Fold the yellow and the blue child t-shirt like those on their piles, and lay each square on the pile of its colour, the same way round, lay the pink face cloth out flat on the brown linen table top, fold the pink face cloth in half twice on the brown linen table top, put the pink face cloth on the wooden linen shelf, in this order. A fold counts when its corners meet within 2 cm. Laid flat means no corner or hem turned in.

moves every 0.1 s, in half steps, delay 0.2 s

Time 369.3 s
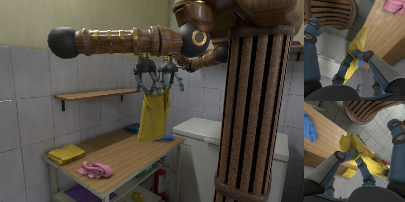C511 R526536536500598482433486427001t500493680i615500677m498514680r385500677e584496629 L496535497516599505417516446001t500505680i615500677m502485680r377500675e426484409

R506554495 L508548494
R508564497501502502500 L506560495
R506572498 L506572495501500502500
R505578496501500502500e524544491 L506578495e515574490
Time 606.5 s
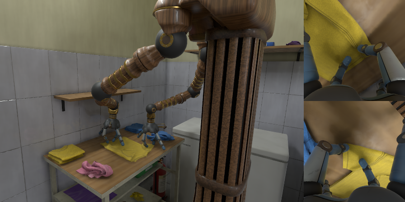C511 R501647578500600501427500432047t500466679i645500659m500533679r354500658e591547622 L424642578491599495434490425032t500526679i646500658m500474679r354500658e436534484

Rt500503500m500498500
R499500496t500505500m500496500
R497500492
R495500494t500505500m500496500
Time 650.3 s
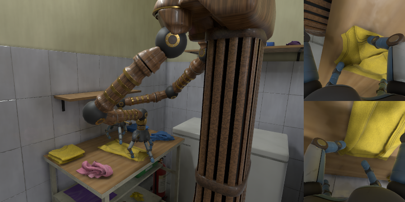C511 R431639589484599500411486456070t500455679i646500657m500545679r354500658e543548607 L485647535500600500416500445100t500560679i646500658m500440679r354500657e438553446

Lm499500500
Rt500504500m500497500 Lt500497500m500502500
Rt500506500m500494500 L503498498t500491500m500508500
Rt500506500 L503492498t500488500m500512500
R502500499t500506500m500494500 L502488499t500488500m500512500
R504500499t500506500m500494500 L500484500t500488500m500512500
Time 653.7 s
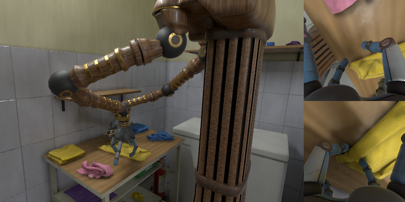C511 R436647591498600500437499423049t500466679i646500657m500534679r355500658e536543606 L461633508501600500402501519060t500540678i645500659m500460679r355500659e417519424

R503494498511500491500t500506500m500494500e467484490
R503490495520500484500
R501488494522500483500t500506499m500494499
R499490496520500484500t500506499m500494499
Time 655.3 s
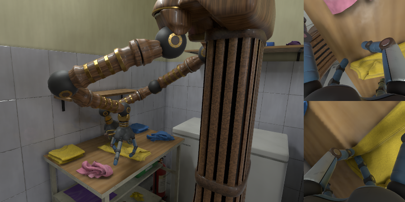C511 R435644590527590535443544431003t500489679i646500657m500512680r355500658e509536586 L461633508501600500402501519060t500540678i645500659m500460679r355500659e417520424

R500498497t500507500m500492501
R500496497t500508499m500491499
Rt500508495i498500502m500488495r501500500
Rt500512492i493500506m500482491r504500503
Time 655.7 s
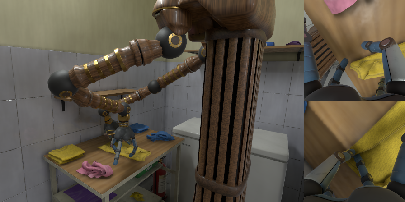C511 R435644589527590535443544431000t500491683i646500657m500510684r355500658e509535585 L461633507501600500402501518060t500540678i645500659m500460679r355500659e417520424

Rt500514492i493500506m500481491r508500507
Ri492500506r508500506
Ri492500506r506500504
Ri492500506m500482491r505500504
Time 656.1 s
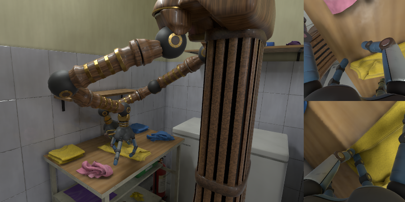C511 R435644589527590535443544431000t500490682i640500663m500508683r364500666e509535585 L461633508501600500402501518060t500540678i645500659m500460679r355500659e417520424

Ri492500505r507500505
Ri492500505r508500505
Ri492500505r504500502
Ri492500505r500500499
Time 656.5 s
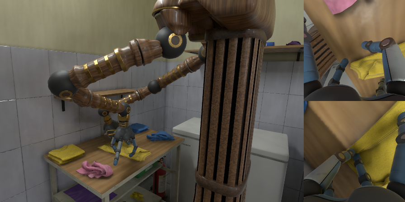C511 R435644589527590535443544431000t500489683i630500670m500508683r372500672e509535585 L461633507501600500402501518060t500540678i645500659m500460679r355500659e417520424

Ri491500505r502500501
Ri492500504r505500503
Rr507500504
R506498501i496500502r504500502
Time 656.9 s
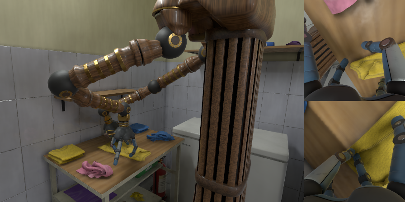C511 R435644589527590535443544431000t500489683i620500675m500508683r375500673e509535585 L461633508501600500402501518060t500540678i645500659m500460679r355500659e417520424

Ri497500501r502500501
Rr502500501
hold
hold
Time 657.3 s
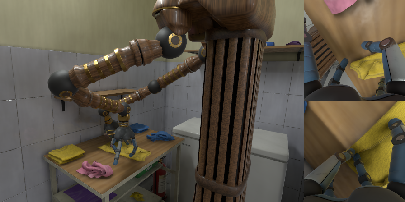C511 R435644589527590535443544431000t500489683i615500677m500508683r381500676e509536585 L461633508501600500402501518060t500540678i645500659m500460679r355500659e417520424

R503496500
R502494499r501500500
R502492499
R500490497r501500500
R500490497r502500501
R502490496
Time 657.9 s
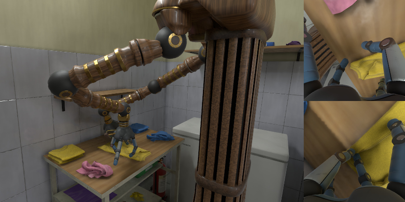C511 R435643589526590535443544431000t500489683i615500677m500508683r382500676e509535585 L461633507501600500402501518060t500540678i645500659m500460679r355500659e417520424

R502490496r502500501
R502492499
hold
hold
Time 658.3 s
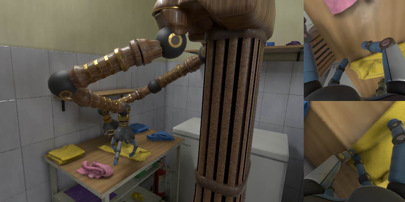C511 R434641588526590535443544431000t500489683i615500677m500508683r384500677e509535586 L461633507501600500402501518060t500540678i645500659m500460679r355500659e417520424

R502492499e489490493
R499486496
R498482494
R498484494
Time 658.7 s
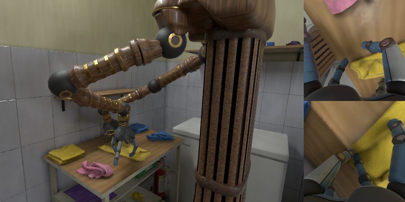C511 R434640588526590535443544431000t500489683i615500677m500508683r384500677e508533586 L461633508501600500402501518060t500540678i645500659m500460679r355500659e417519424

R498484494
R495486491
R494492489
R494496487
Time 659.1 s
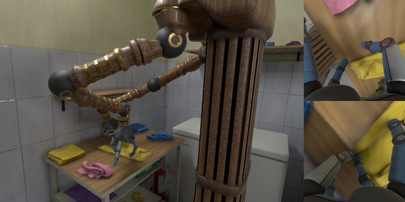C511 R432637586526590535443544431000t500489683i615500677m500508683r384500677e507532586 L461633508501600500402501518060t500540678i645500659m500460679r355500659e417519424

R494498482
R491500482
R492502483
R495504484
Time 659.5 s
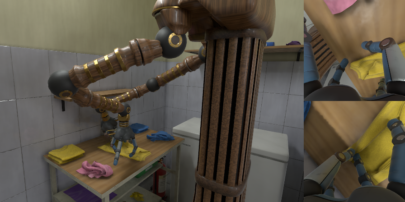C511 R430636583527590535443544431000t500489683i615500677m500508683r384500677e505532582 L461633507501600500402501518060t500540678i645500659m500460679r355500659e417519424

R496506485
R496508488501500502500
R497510490
R498512491
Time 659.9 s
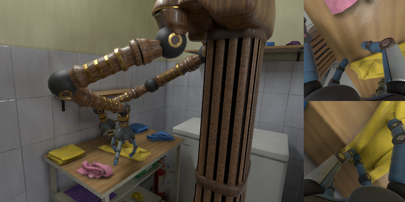C511 R428638579527590535443544431000t500489683i615500677m500508683r384500677e502532577 L461633507501600500402501519060t500540678i645500659m500460679r355500659e417519424

R498512491
R499512496
R501512494
R502510496
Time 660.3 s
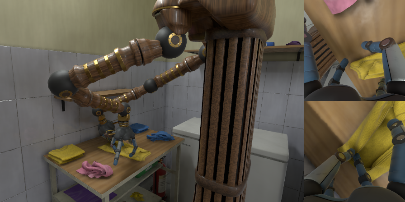C511 R427641577527590536443544431000t500489683i615500677m500508683r384500677e501533573 L461633507501600500402501519060t500540678i645500659m500460679r355500659e417519424

hold
R504500499
hold
hold
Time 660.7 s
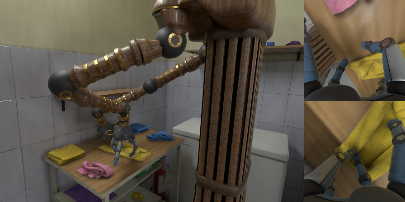C511 R427643577526590536443544431000t500489683i615500677m500508683r384500677e501534571 L461633507501600500402501518060t500540678i645500659m500460679r355500659e417519424

hold
R504500502494502505500
R505502503488504507500t500510494i506500497m500488494r495500497
R505498503486502508500t500499496i516500491m500501497r483500491
R503496500486500511500t500491497i526500484m500514499r476500486
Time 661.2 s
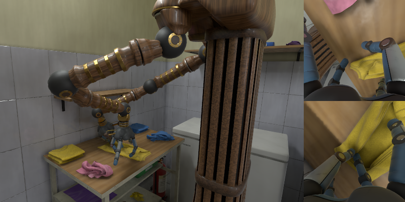C511 R427644577525591533441541430000t500489683i615500677m500508683r384500677e503535575 L461633507501600500402501518060t500540678i645500659m500460679r355500659e417519424

R503496500487498513500t500490496i519500488m500517496r483500490
R503496500489498509500t500487498i513500491m500521497r487500490e517500528
R500496497491500507500t500493499i508500493m500510498r492500493
R500496497492500506500t500498500i507500495m500503500
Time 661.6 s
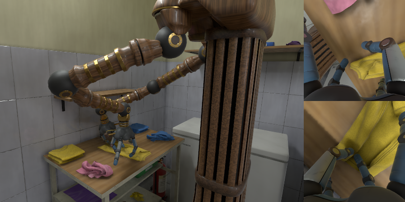C511 R427644577517596524439529427017t500481679i639500663m500518679r362500665e509536584 L461633508501600500402501518060t500540678i645500659m500460679r355500659e417519424

R502498499492500506500r495500496
R502496499494500505500
R505492496r495500496
R506490495
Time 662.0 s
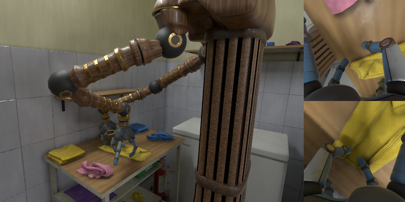C511 R426643576513597518438522425028t500477678i646500657m500524679r358500661e512536588 L461633507501600500402501518060t500540678i645500659m500460679r355500659e417519424

R506488495
R505486496r499500499
R505486496r498500498
R505488496
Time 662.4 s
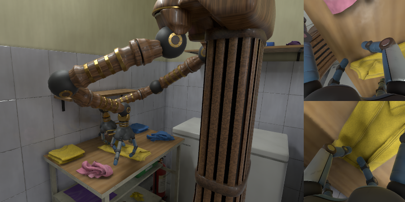C511 R426641575513598518438522425027t500477678i646500657m500524679r356500659e512536589 L461633507501600500402501518060t500540678i645500659m500460679r355500659e417519424

R505488496
R505486496
hold
R504496499r497500497
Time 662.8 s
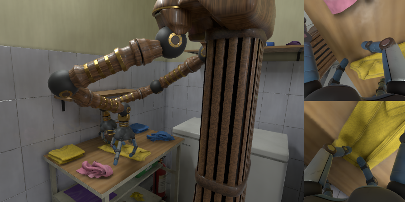C511 R427639574512598518438521425027t500477678i646500657m500524679r356500660e513536590 L461633508501600500402501518060t500540678i645500659m500460679r355500659e417519424

hold
R503498500
R503498500498500501500t500496500m500503500 L503498500500502500500t500503501m500497500
R503498500500504503500t500492500m500508500 L505498503500508500500t500505501m500495500
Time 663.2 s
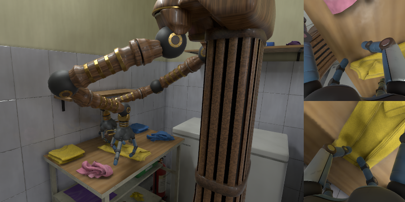C511 R427638574513598518438522425027t500477678i646500657m500524679r356500660e513535591 L461633507501600500402501518060t500540678i645500659m500460679r355500659e417519424

R504496502499508506500 L508496507500514500500t500504500
R504496502498512507500 L507496509498516501500
R504496502498514507500 L509496511500518503500
R506496501499514506500e505500506 L511496511501522502500
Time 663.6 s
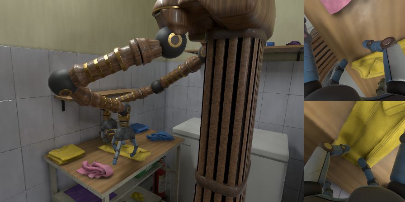C511 R427638574510598516433519428042t500469678i646500657m500531678r356500660e515536592 L462633509501600500404501527069t500544679i645500659m500456679r355500659e416518427

R506496501499514508500 L511494511500524500500
R503496500499516508500 L511494511500524500500
R504498502499518508500 L513496513500524500500e493480536
R504498502497518510500 L514496514500526500500
